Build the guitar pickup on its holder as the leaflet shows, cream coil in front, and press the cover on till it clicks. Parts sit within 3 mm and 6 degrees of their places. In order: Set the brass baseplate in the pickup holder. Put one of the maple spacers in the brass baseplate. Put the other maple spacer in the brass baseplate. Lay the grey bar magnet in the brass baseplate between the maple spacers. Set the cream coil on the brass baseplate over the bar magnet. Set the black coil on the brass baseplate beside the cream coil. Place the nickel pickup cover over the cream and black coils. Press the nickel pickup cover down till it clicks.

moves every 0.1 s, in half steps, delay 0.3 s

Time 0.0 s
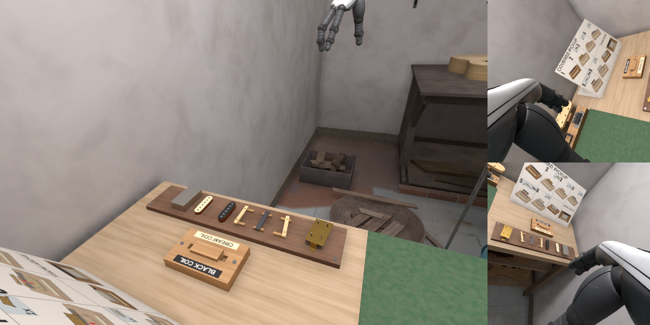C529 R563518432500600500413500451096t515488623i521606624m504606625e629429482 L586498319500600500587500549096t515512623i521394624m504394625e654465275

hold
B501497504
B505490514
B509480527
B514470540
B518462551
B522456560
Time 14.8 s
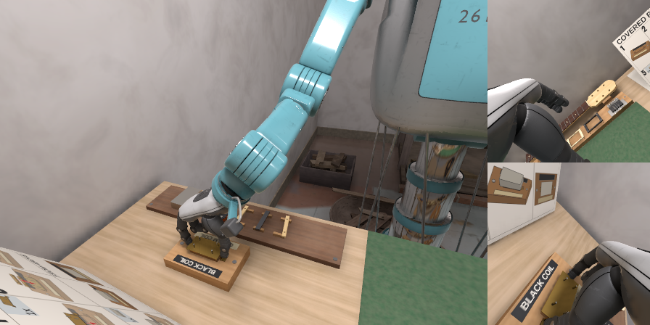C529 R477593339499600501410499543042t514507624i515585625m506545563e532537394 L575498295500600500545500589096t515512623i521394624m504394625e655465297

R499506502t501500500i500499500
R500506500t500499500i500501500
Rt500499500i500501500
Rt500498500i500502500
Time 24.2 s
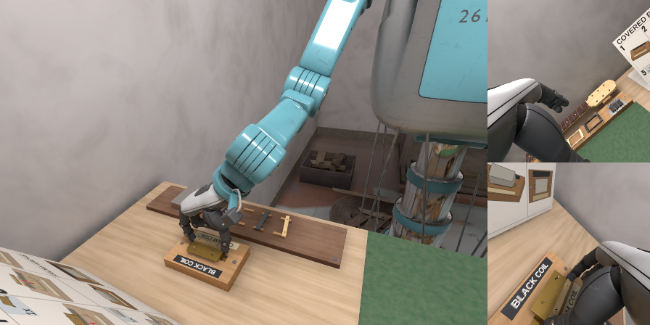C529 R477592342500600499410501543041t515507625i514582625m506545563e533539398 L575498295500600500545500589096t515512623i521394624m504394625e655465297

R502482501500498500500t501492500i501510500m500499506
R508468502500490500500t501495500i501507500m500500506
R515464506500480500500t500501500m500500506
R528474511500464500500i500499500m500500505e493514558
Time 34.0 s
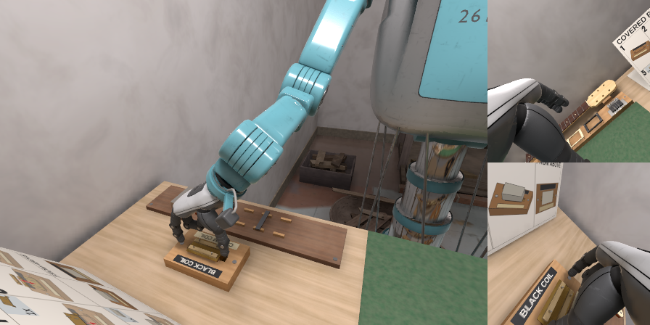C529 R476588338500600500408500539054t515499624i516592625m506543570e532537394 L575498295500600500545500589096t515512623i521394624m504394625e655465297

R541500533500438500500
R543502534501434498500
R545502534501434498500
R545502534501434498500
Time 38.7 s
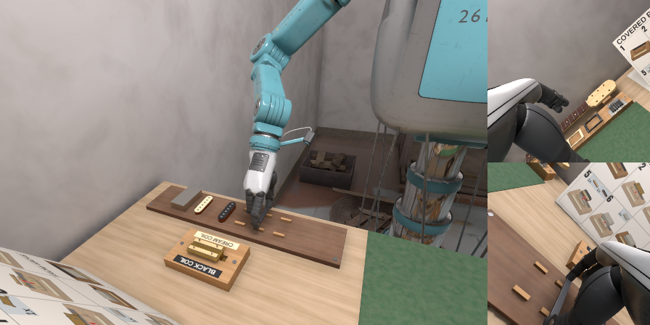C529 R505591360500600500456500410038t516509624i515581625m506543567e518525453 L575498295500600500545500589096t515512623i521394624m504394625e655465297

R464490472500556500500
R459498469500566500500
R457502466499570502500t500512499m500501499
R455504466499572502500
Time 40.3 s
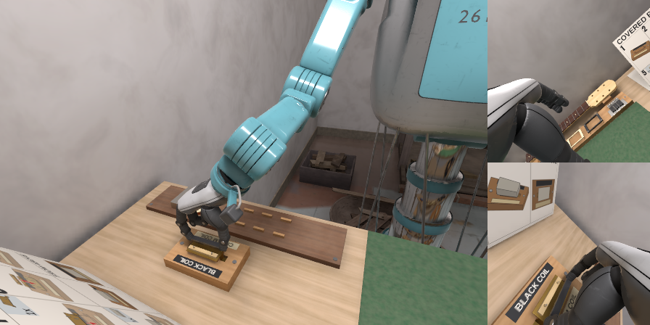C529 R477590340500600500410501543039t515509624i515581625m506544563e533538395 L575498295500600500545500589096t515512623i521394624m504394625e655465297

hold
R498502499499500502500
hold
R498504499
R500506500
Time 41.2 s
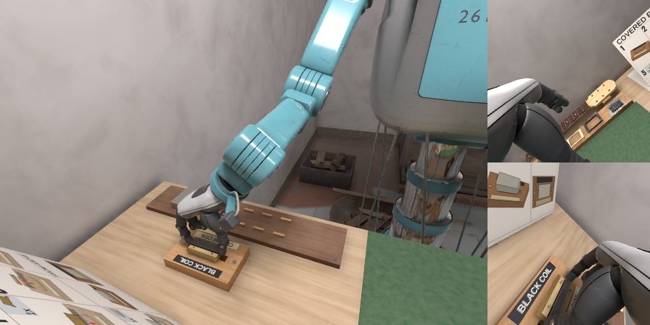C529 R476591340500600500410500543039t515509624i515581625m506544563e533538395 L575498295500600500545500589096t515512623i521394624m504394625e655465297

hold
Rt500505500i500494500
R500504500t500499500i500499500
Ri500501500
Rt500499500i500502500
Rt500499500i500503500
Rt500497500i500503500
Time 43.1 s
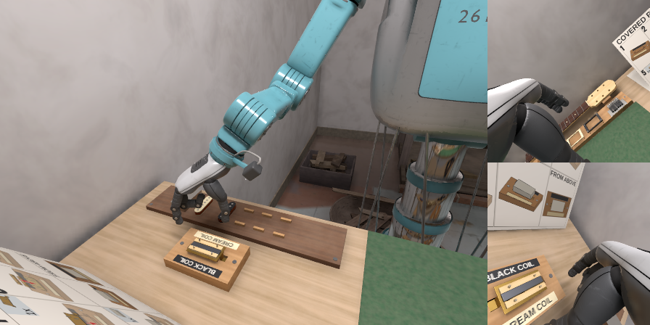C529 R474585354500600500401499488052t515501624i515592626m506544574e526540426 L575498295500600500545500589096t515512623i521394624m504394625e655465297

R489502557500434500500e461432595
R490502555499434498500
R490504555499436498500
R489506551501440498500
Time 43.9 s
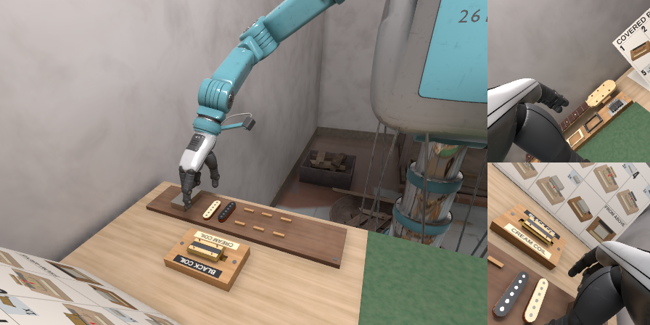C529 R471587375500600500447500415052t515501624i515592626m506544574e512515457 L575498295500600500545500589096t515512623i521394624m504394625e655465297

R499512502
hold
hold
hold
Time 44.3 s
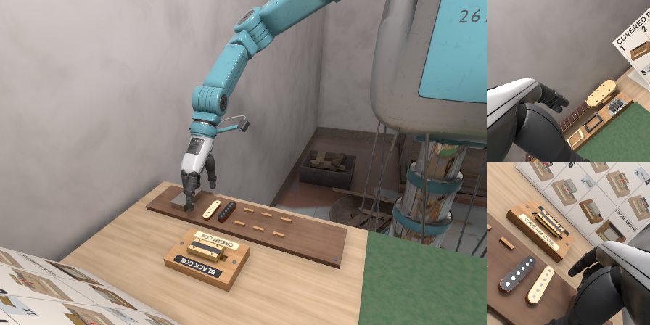C529 R470591378500600499456499410052t515501624i515592626m506544574e508509457 L575498295500600500545500589096t515512623i521394624m504394625e655465297

R506500493502498501500
R514500485502496501500
R521504476500494500500
R525510475501494498500
R520518480
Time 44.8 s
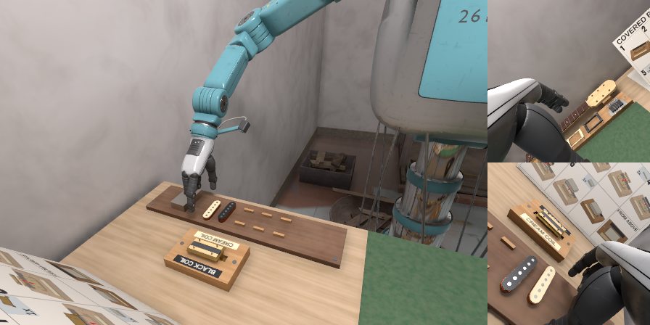C529 R472591376500600500457500410052t515501624i515592626m506544574e509510457 L575498295500600500545500589096t515512623i521394624m504394625e655465297

R511522488500498500500
R505522495
R502516499
R500508500
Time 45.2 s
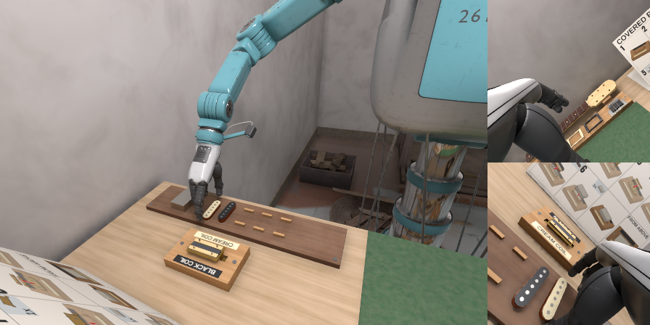C529 R475594372501600501459501409052t515501624i515592626m506544574e510514455 L575498295500600500545500589096t515512623i521394624m504394625e655465297

hold
hold
Rt500503500i500498500
Rt500505500i500496500
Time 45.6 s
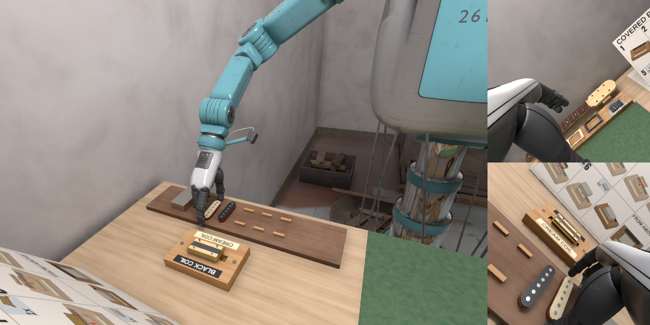C529 R476596372500600500460500408051t515501624i515592626m506544574e511516453 L575498295500600500545500589096t515512623i521394624m504394625e655465297

Rt500505500i500496500
Rt501505500i500496500
Rt501505500i500496500
Rt500505500i500496500
Rt499500500i500501500
Rt500503500i500496500m500500499
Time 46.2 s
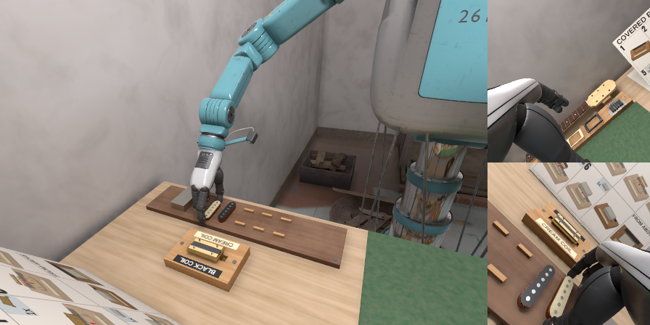C529 R476596372500600500460500408043t515507624i515587626m506544574e511516454 L575498295500600500545500589096t515512623i521394624m504394625e655465297

Rt501508500i501492500m500500497
Rt501511500i501489500
Rm500500497
R500492500t501511500i501489500m500500497
R500480500m500500497
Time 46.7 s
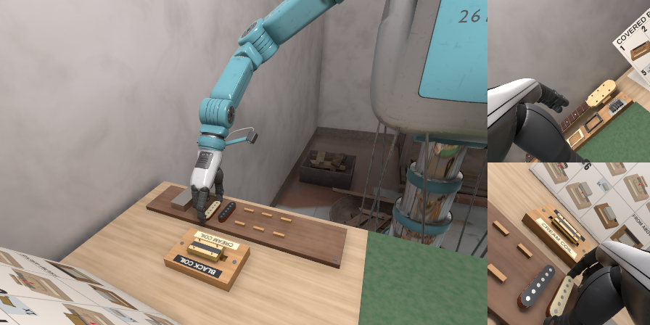C529 R476596372500600500460500408041t515509624i515586625m506544572e511516454 L575498295500600500545500589096t515512623i521394624m504394625e655465297

R500466500500502500500i500489499m500500497
R501456496500506500500t500511499m500500497
R502458486500518500500
R502468476500534500500m500500497
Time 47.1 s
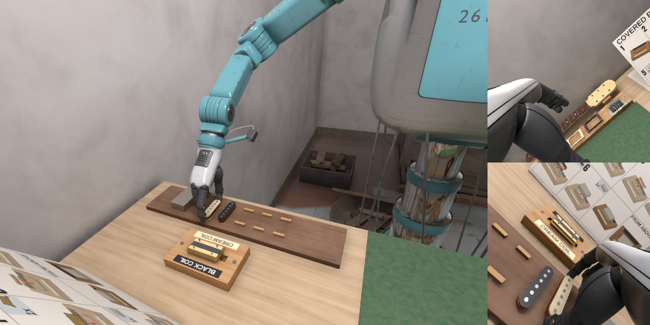C529 R476594372500600500460500408040t515509625i516585626m506544569e510515454 L575498295500600500545500589096t515512623i521394624m504394625e655465297

R503482466500552500500
R501492457500566500500
R502496453499572502500m500501498
R504498452499572502500
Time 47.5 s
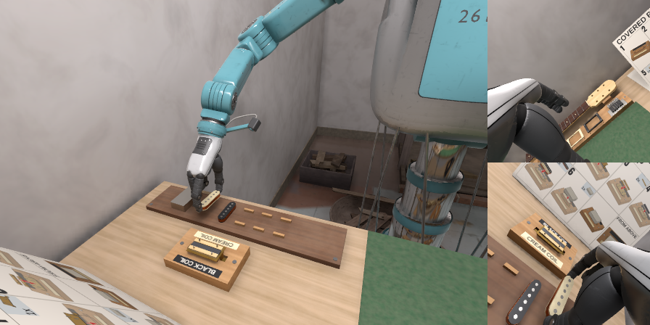C529 R476586370500600500448501415040t515509624i515585625m506544566e511516455 L575498295500600500545500589096t515512623i521394624m504394625e655465297

R505498450500572500500
R505496450502572501500
R505498450502572501500
R505498450501572502500
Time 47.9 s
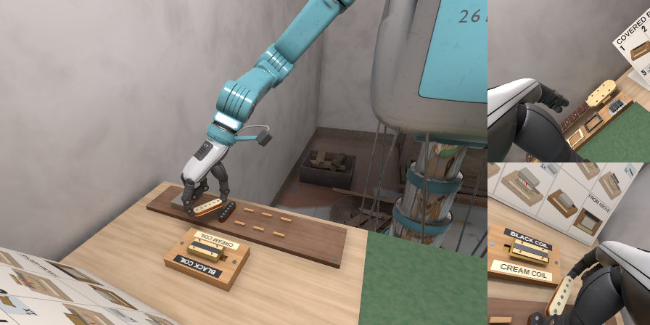C529 R476585360501600500413500450041t515509624i515585625m506545563e521534442 L575498295500600500545500589096t515512623i521394624m504394625e655465297

R506500452501570502500
R506500454502566501500e518492389
R506508462502552501500e513484410
R503514472501538502500
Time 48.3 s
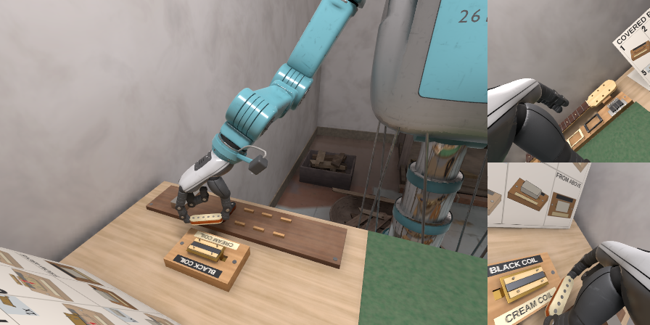C529 R477585349501600499400501508041t515509624i515585625m506545563e530542412 L575498295500600500545500589096t515512623i521394624m504394625e655465297

R502516486499520502500
R502512494
R501508498500500500500
hold
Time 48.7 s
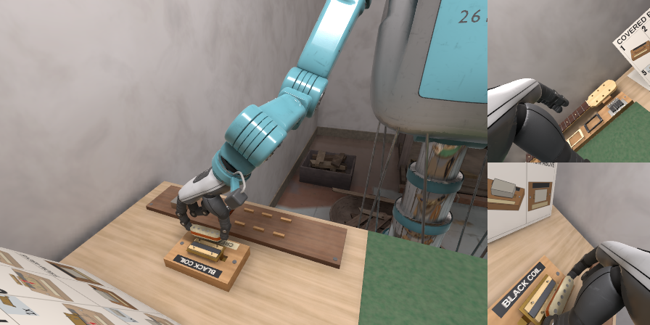C529 R477587342500600500409500542041t515509624i515585625m506545563e533539398 L575498295500600500545500589096t515512623i521394624m504394625e655465297

R500500500500500500500
hold
hold
R502502501498498499500
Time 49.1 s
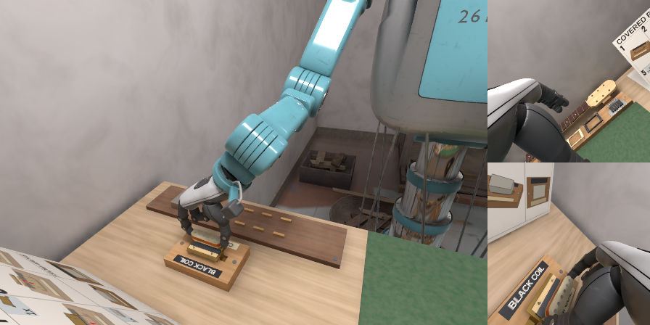C529 R478588342500600500410500543041t515509624i515585625m506545563e533539397 L575498295500600500545500589096t515512623i521394624m504394625e655465297

R502502501499496498500
R501504502
R500506500
R500508500
R500506500
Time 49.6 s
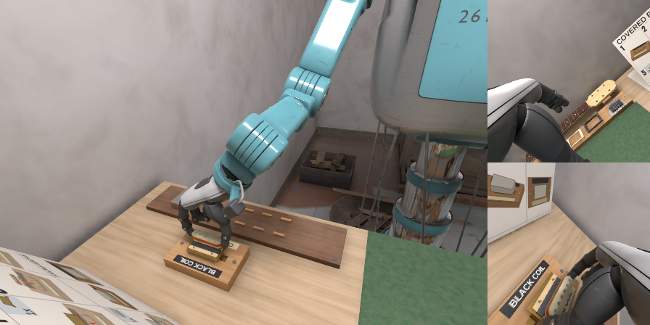C529 R478588342501600499409501541041t515509624i515585625m506545563e533539398 L575498295500600500545500589096t515512623i521394624m504394625e655465297

R500506500
R500506500
hold
hold
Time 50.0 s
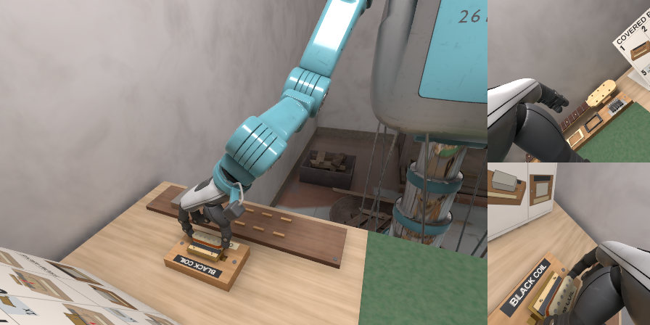C529 R478590342501600499409501541041t515509624i515585625m506545563e533539398 L575498295500600500545500589096t515512623i521394624m504394625e655465297

hold
R500502500t500505500i501495500
Rt501500500i500499500
Rt500499500i500501500
Rt500499500i500501500
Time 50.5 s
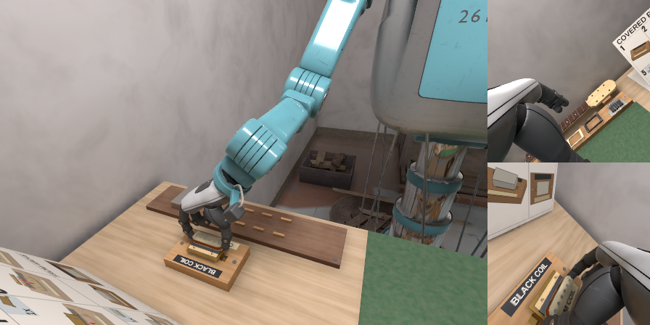C529 R478590342501600499409501541041t515509624i515585625m506545563e533539398 L575498295500600500545500589096t515512623i521394624m504394625e655465297

Rt500498500i500502500
Rt500497500i500503500
R500490500t500494500i500506500m500499504
R502480501500498500500i500504500m500499506
R502470507500490500500t500497500m500500507
R502468515500480500500m500500506
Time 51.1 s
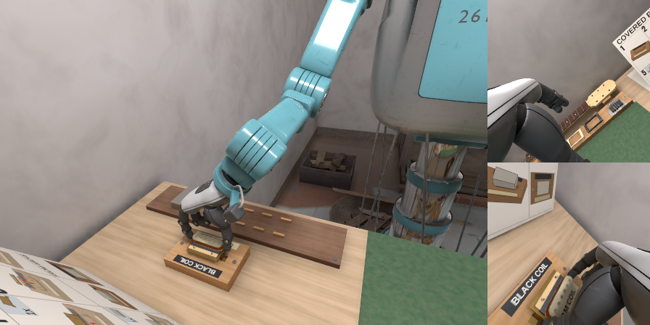C529 R478590342501600499409501541047t515505624i515589625m506545563e533539398 L575498295500600500545500589096t515512623i521394624m504394625e655465297

R505478528500462500500m500500505
R507490537500444500500
R509500546500432500500m500500502e478504616
R508504548500428500500e472490623
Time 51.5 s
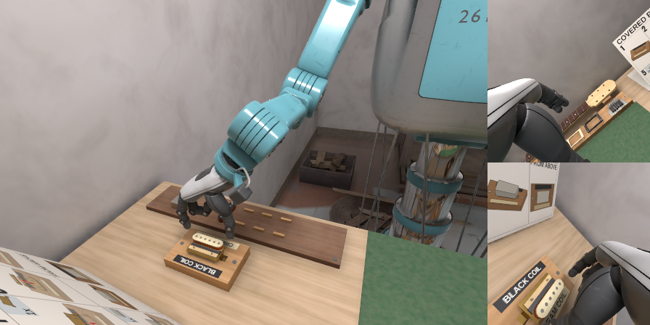C529 R479584345501600499404501526051t515502624i515592625m506544572e532541406 L575498295500600500545500589096t515512623i521394624m504394625e655465297

R510506548500428500500e470478622
R510504548500428500500
R510504548500426500500
R510504548499426498500
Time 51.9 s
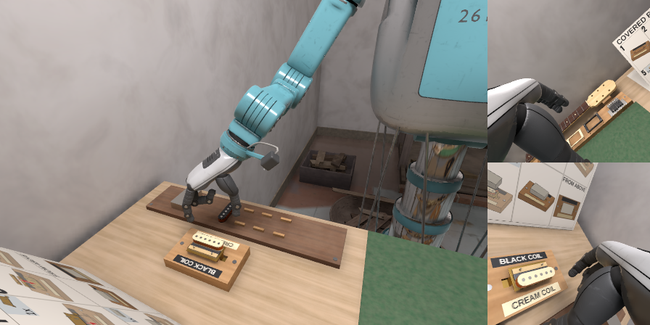C529 R481584355500600500403500476052t515502624i515592625m506544574e527540431 L575498295500600500545500589096t515512623i521394624m504394625e655465297

R510506548499428498500
R509508544498432499500
R507516535500444500500
R504522526501460498500
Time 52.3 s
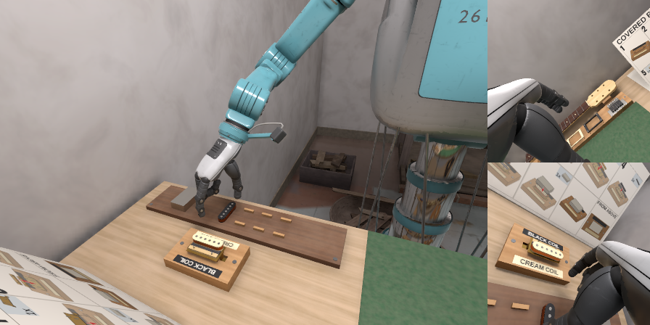C529 R483585365500600500429500429052t515502624i515592625m506544574e519527452 L575498295500600500545500589096t515512623i521394624m504394625e655465297

R500524516501480498500
R498520508
R499512502500498500500
R500504500
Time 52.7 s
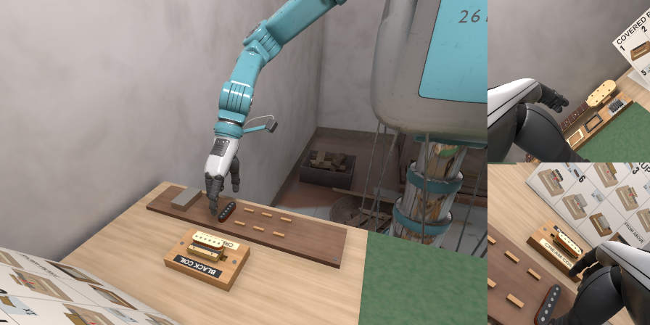C529 R485589370500600500453500411052t515502624i515592625m506544574e514517458 L575498295500600500545500589096t515512623i521394624m504394625e655465297

hold
hold
hold
R500504500
R501510498
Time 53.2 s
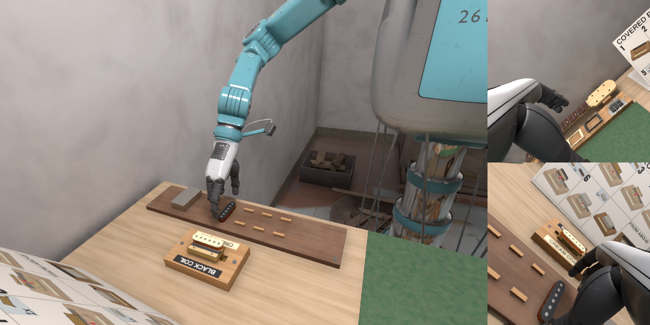C529 R485591371500600500455500411052t515502624i515592625m506544574e514517458 L575498295500600500545500589096t515512623i521394624m504394625e655465297

R499518498
R501524498498502499500
R501522498
R500514500
R500508500
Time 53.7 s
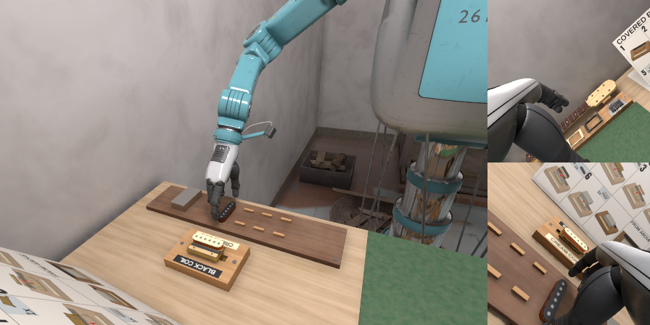C529 R485594370500600500455500411052t515502624i515592625m506544574e515519457 L575498295500600500545500589096t515512623i521394624m504394625e655465297

hold
hold
hold
Rt500505500i500494500
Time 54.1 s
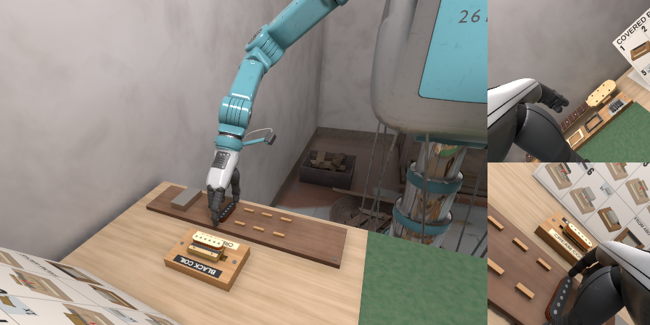C529 R485596370500600499454500411052t515502624i515592625m506544574e515521456 L575498295500600500545500589096t515512623i521394624m504394625e655465297

hold
Ri500494500
Rt500504500i500494500
Rt500504500i500494500
R500500500t500499500i500499500
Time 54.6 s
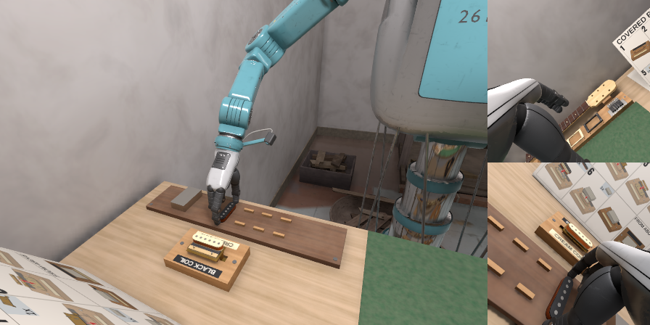C529 R485596370500600499454500411046t515505624i515587625m506544574e515521456 L575498295500600500545500589096t515512623i521394624m504394625e655465297

Rt500504500i501496500
Rt500509500i501492500m500500497
Rt500512500i501489500
Rm500500497
R500496500t501511500i501488500m500500497
R500488500i501488499m500500497
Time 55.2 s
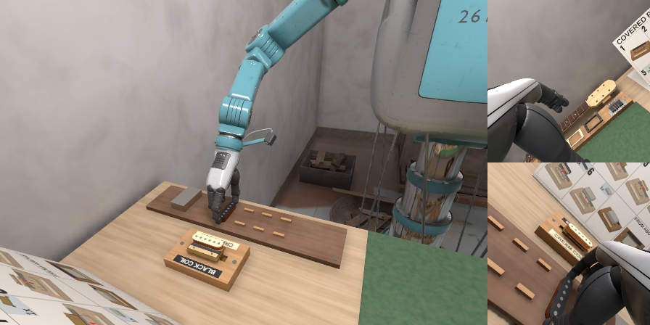C529 R485596370500600499454500411042t515507624i515584625m506544573e515521456 L575498295500600500545500589096t515512623i521394624m504394625e655465297

R500474500m500500497
R500460500502502501500m500500497
R498456491500510500500
R495462480500524500500i500490499m500500497
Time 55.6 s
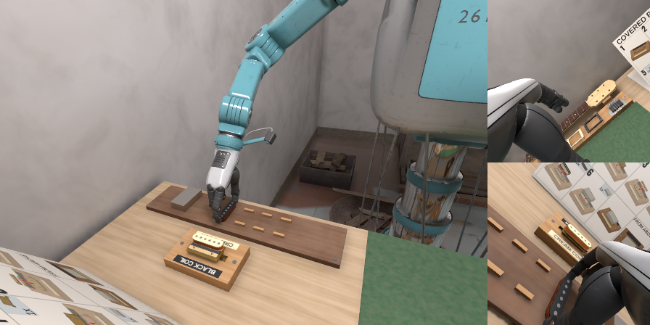C529 R485595370500600499454499411041t515507625i515583626m506544569e515520457 L575498295500600500545500589096t515512623i521394624m504394625e655465297

R492474469500542500500
R486484457500558500500
R486492451500566500500m500501498
R487496447500568500500
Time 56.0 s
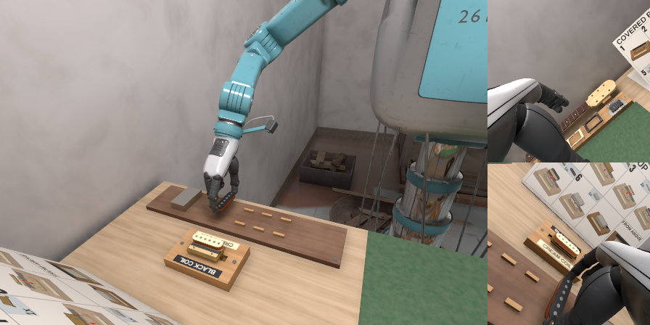C529 R484587369500600500447500415042t515507625i515583625m506544566e515520457 L575498295500600500545500589096t515512623i521394624m504394625e655465297

R487496447499570502500e533556397
R487496447501570502500
R487496447501570502500
R487496447500570500500
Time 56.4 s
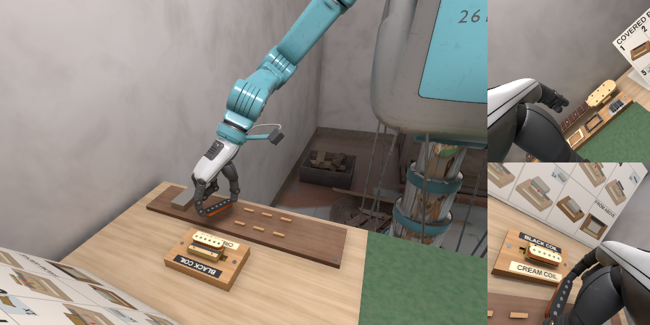C529 R481585358501600499412500453042t515507625i515583625m507545563e525538437 L575498295500600500545500589096t515512623i521394624m504394625e655465297

R487496447500570500500
R489498448501568502500
R491504454501558502500
R493510465501544502500
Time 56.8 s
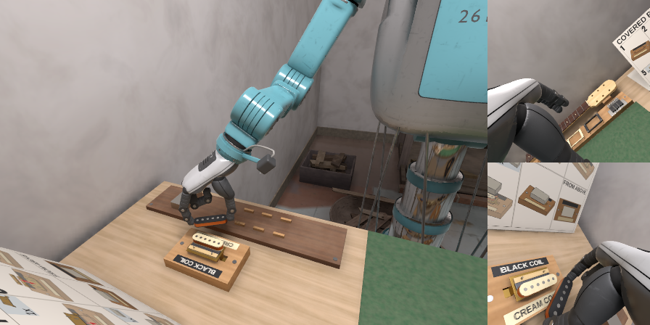C529 R478584347501600499400501503042t515507625i515583625m507545563e530542412 L575498295500600500545500589096t515512623i521394624m504394625e655465297

R495514480502526501500
R498514491500512500500
R499512498
hold
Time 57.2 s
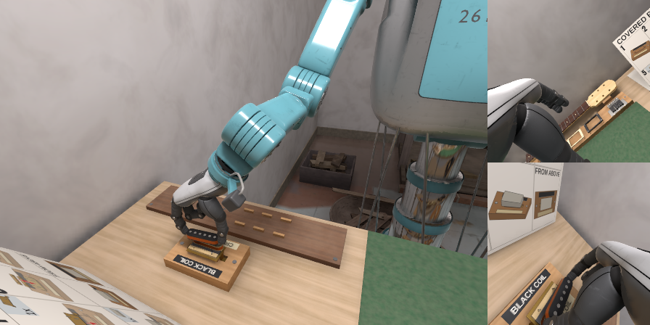C529 R476585338500600500408500540042t515507625i515583625m507545563e532537393 L575498295500600500545500589096t515512623i521394624m504394625e655465297

hold
hold
hold
R499500502
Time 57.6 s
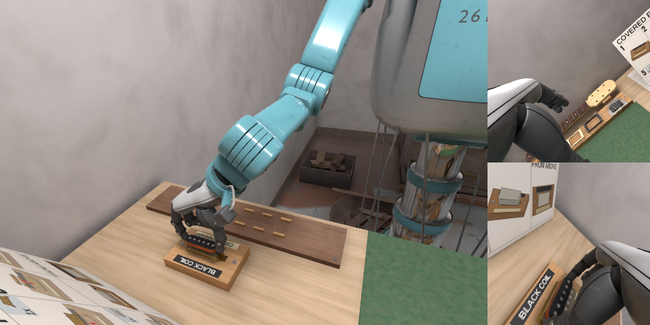C529 R476587337500600500410500543042t515507625i515583625m507545563e533537392 L575498295500600500545500589096t515512623i521394624m504394625e655465297

R497502503499500502500
R497504503
R500506500
R500508500
R501508498
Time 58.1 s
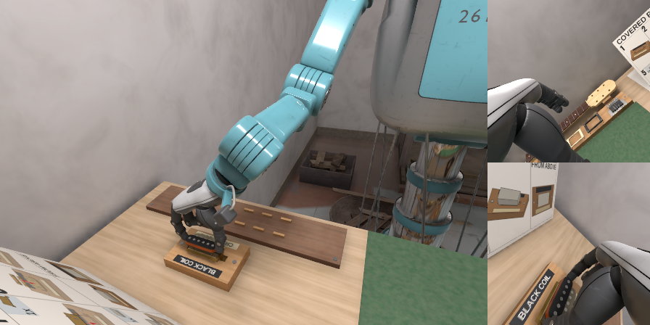C529 R475587338499600499410499543042t515507625i515583625m507545563e533537393 L575498295500600500545500589096t515512623i521394624m504394625e655465297

R500508500
R500508500
R500510500
R500508500
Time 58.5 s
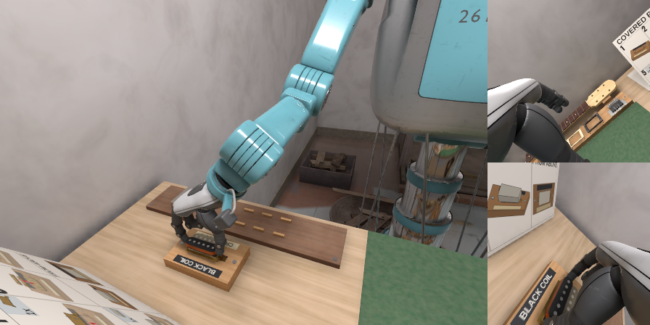C529 R475589338499600499410499543042t515507625i515583625m507545563e533537393 L575498295500600500545500589096t515512623i521394624m504394625e655465297

R500504500
hold
hold
hold
